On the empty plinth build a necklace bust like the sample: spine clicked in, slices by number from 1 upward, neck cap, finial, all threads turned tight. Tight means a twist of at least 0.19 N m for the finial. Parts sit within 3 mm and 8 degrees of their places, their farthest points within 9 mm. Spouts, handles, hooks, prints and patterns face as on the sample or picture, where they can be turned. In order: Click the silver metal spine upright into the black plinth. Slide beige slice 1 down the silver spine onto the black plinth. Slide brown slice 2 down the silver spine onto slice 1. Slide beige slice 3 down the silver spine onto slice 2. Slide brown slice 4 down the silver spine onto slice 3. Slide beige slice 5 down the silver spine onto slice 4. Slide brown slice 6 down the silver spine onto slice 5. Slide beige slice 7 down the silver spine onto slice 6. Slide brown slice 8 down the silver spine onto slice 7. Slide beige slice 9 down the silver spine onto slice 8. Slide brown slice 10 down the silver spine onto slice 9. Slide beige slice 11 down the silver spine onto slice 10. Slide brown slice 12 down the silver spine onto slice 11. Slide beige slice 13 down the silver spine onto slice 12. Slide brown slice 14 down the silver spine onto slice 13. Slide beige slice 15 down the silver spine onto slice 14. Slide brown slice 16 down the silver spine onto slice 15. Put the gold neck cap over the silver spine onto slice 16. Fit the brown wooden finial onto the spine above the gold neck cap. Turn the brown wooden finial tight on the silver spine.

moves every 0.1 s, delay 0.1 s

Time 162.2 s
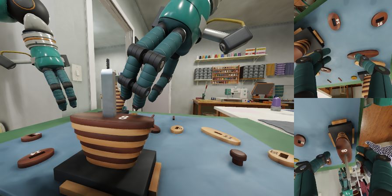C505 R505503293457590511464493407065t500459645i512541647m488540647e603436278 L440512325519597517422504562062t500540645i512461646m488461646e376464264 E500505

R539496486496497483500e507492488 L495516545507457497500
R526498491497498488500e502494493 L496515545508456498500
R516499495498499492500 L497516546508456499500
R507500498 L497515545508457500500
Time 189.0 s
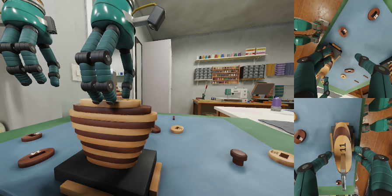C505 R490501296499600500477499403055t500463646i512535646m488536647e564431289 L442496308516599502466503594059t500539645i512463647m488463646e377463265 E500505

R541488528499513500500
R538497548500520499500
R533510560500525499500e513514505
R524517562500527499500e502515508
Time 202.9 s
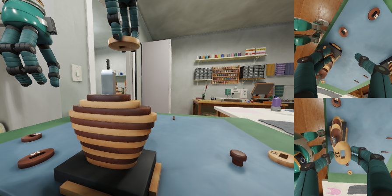C505 R488475302501600501518499598039t500471645i512526646m488526646e560417278 L442496308516599502466503594059t500539645i512463647m488463646e377463265 E500505

R488513489500507501500
R497508497
hold
hold
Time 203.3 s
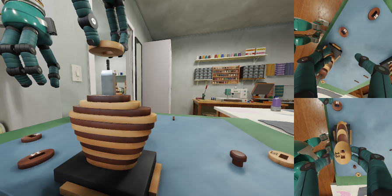C505 R484480297500600501527499596039t500471645i512526646m488526646e555418279 L442496308516599502466503594059t500539645i512463647m488463646e377463264 E500505

hold
R501504500500499499500
R501509500
R501515500
R500517500
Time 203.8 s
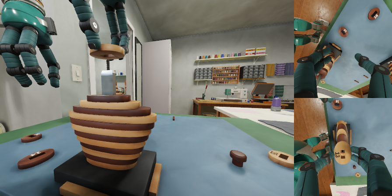C505 R484482298501600501526499597039t500471645i512526646m488526646e555419279 L442496308516599503466503594059t500539645i512463647m488463646e377463264 E500505

R500517500
R500517500
R500521500
R500525499e497506504
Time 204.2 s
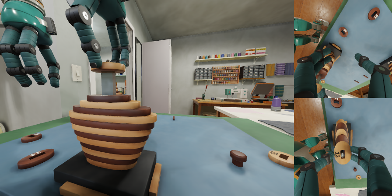C505 R484489298501600501526498597039t500471645i512526646m488526646e555421281 L442496308516599503466503594059t500539645i512463647m488463646e377463264 E500505

R500523500
R500516500t500510498i500493498m500493498
R500508500t500503500i500498500m500498500
Rt500499500i500501500m500501500
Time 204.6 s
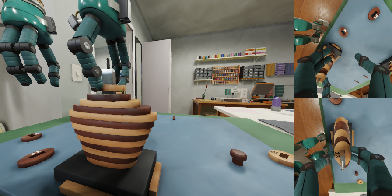C505 R484498298502600501526498597039t500471645i512526646m488526646e554423283 L442496308516599503466503594059t500539645i512463647m488463646e377463265 E500505

Rt500498500i500502500m500502500
Rt500497500i500503500m500503500
Rt500496500i500504500m500504500
Ri500506500m500505500
hold
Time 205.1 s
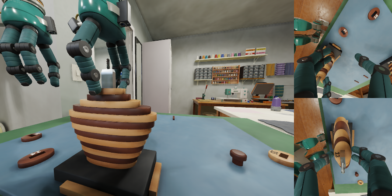C505 R484499298501600501526498597046t500467646i512529646m488530646e554424284 L442496308516599503466503594059t500539645i512463647m488463646e377463265 E500505

Rm500503500
hold
hold
hold
R510494497 L499510499500509502500t500502500i500498499m500498500
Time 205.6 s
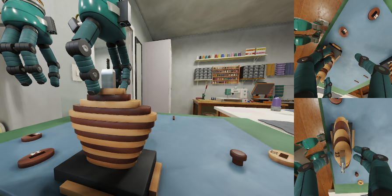C505 R484499298501600501526498597052t500465645i512534646m488534646e554424284 L442496308516599503466503594059t500539645i512463647m488463646e377463265 E500505

R520487494 L497521498500519504500e500505501
R529481493 L495533496500528505500t500501500
R534478491 L493540495500536506500
R541477488500500499500 L492548494501539507500
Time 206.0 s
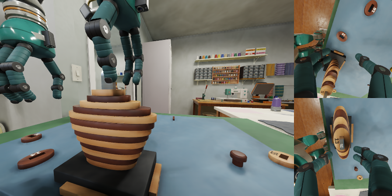C505 R493493295501600502526498597052t500465645i512534646m488534646e562421281 L441507307510599498496502600062t500540645i512461646m488461646e377466265 E500505

R548476486e547489480 L493547495503538507500
R552475485e552492476 L495543496503529505500
R553476484e554504480 L497535497502518503500
R546479486e545509484 L499522499501508501500
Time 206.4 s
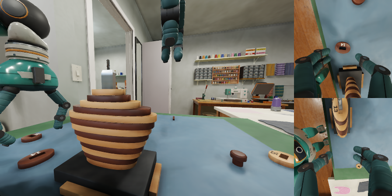C505 R514483289501600502526498597052t500465645i512534646m488534646e583417273 L438526305500600499543501590062t500540645i512461646m488461646e376474265 E500505

R538483489e537507483 L500510500
R526488492e524502485
R518492495 L499500499500500500500
R512494497 L499500500
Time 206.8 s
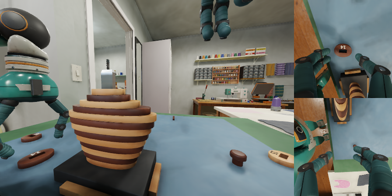C505 R529476284501600501526498597052t500465645i512534646m488534646e599420266 L438530305500600499547501588062t500540645i512461646m488461646e376476264 E500505

R509496498
R505498499
hold
hold
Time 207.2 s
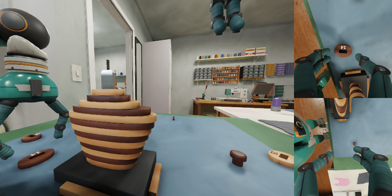C505 R532475284502600501526498597052t500465645i512534646m488534646e603420264 L437530305500600499547501588062t500540645i512461646m488461646e375476264 E500505

hold
L501507501
L501514501
L501516501
L501514500
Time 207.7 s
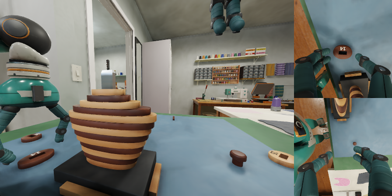C505 R532475284502600501526498597052t500465645i512534646m488534646e603420264 L438534305500600499547501588062t500540645i512461646m488461646e376478264 E500505

L501512500
L500510500
L500506500
L500503500
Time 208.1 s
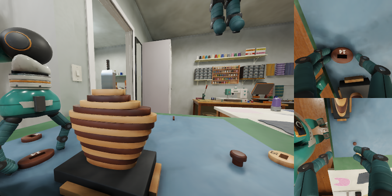C505 R532475284502600501526498597052t500465645i512534646m488534646e603420264 L438538305500600499547501588062t500540645i512461646m488461646e376480264 E500505

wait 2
L500502500t500492500i500508500m500508500
L500501500t500488500i500512500m500512500
Li500512500
Lt500499500i500500501m500501500
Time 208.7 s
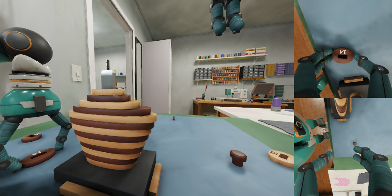C505 R532475284502600501526499597052t500465645i512534646m488534646e603420264 L438538305500600500547500588051t500535646i512468646m488466647e376480264 E500505

Lt500495499i500501500m500502500
Lt500490498i500505499m500505499
Lt500486497i500507499m500508499
hold
Lt500486497i500509498m500511498
L499500499
L500496499500499500500
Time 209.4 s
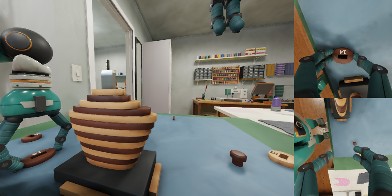C505 R532475284502600501526498597052t500465645i512534646m488534646e603420264 L438538305500600499547501588049t500534645i512469646m488467646e376481265 E500505

L500483499
L502468500500496500500
L509454499500485501500
L516444497500473501500e512477515
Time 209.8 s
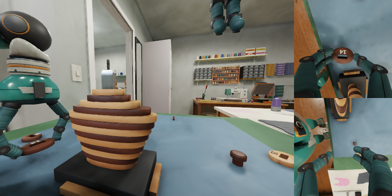C505 R532475284502600501526498597052t500465645i512534646m488534646e603420264 L439529305500600500542501591049t500534645i512469646m488467646e376477265 E500505

L523437496500463500500e517472519
L526436496500457500500e520463519
L527436496499454500500e523460518
L529436495499453500500e525455514
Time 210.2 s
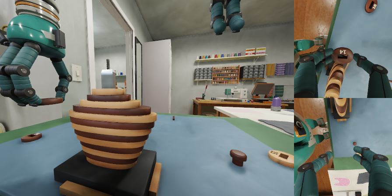C505 R532475284502600501526499597052t500465645i512534646m488534646e603420264 L449502303500600500488500599049t500534645i512469646m488467646e382465272 E500505

L533440494500452500500e530454513
L538449493500452500500e533459513
Re500499499 L548467492500453500500e538461512
R500500500 L555485491500455500500e541458507
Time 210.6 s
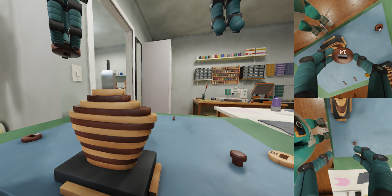C505 R532475284502600501526498597052t500465645i512534646m488534646e603420264 L464478301501600499426501568049t500534645i512469646m488467646e395447278 E500505

L547505492500464500500e533474507
L533514495501476499500e522490507
L517514497500488499500
L505507499
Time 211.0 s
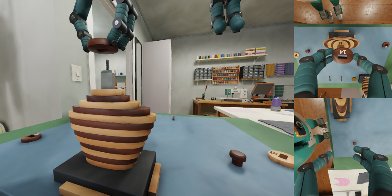C505 R532475284502600501526498597052t500465645i512534646m488534646e602420264 L482480298500600500404500528049t500534645i512469646m488467646e409435282 E500505

L500502500
hold
hold
L501504499500499500500
L502507497501498500500
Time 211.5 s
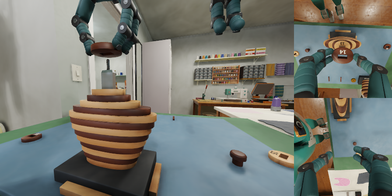C505 R532475284502600501526498597052t500465645i512534646m488534646e603420264 L482481298501600500404501527049t500534645i512469646m488467646e410435282 E500505

L502506498
L501505499
L500511500
L500518500
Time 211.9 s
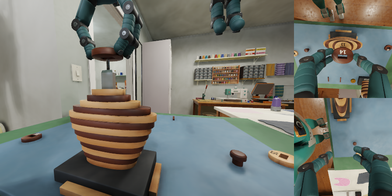C505 R532475284502600501526498597052t500465645i512534646m488534646e603420264 L483484297501600500403501525049t500534645i512469646m488467646e410436283 E500505

L500522500
L500522500
L500522500
L500519500t500490498i500507499m500508499
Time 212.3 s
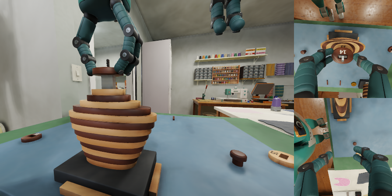C505 R532475284502600501526498597052t500465645i512534646m488534646e603420263 L483492297501600500403501525049t500534645i512469646m488467646e409440284 E500505

L500511500t500497500i500502500m500503500
L500504500t500501500i500499500m500499500
Lt500502500i500498500m500498500
Lt500503500i500497500m500497500
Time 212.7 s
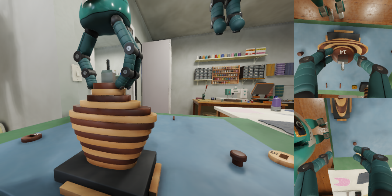C505 R532475284502600501526498597052t500465645i512534646m488534646e603420264 L483497297501600501403501525052t500535646i512468647m488466647e409442285 E500505

Lt500504500i500496500m500496500
Lt500504500i500494500m500495500
Lm500497500
hold
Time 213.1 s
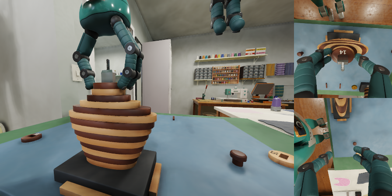C505 R532475284502600501526498597052t500465645i512534646m488534646e603420263 L483498297501600500403501525060t500539646i512463647m488462647e409442285 E500505

hold
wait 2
R510510504500505500500t500497500i500503500m500503500 L497493489
R522522509500511500500 L493486479
R534533514500516501500 L488480473500502500500
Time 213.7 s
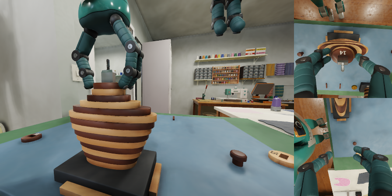C505 R533476284502600501528498596053t500464645i512534646m488534646e604421263 L483497295501600500403501525062t500540645i512461646m488461647e409441284 E500505

R542540517500520500500 L481479476499506500500
R546545519500523500500 L467484498499516500500
R547546520500523500500 L453492522499525500500
R547547521501523500500 L447496534499528500500
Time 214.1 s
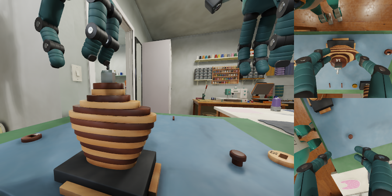C505 R550493291501600500554499584058t500462645i512537646m488536646e616431260 L474489288501600501407501536062t500540645i512461646m488461647e400439278 E500505

R547547521501523500500 L447496535500528501500e469514479
R544545518501521500500e517519487 L456497530501525501500e480508482
R541544516500519500500e512514490 L466498524500520501500
R530540513500515500500 L476498517500514501500
